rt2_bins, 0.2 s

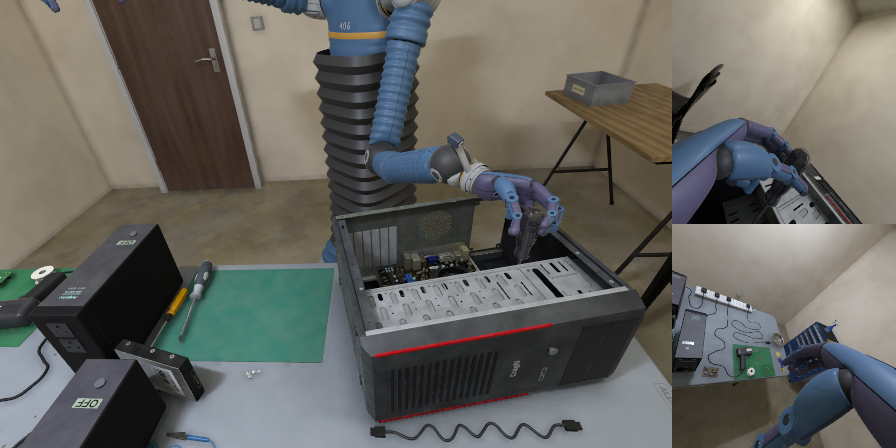R 870 12 627, 0 0 -100, 100 0 0, 116, tips 15 -27 139, 23 111 142, 6 111 142, -11 112 137. L 522 902 239, 73 66 -20, 65 -75 -9, 29, tips 16 -21 145, 24 -66 142, 7 -65 141, -9 -36 58. Camera 1057 1095 598, -50 -67 -55, -76 64 -9

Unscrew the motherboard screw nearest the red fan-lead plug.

0 128 127 128 128 128 128 0 128 128 128 128 128 128 128 128 128 128 128 128 129 127 128 128 129 159 223 128 128 128 128 128 128 128 128 128 128 128 128
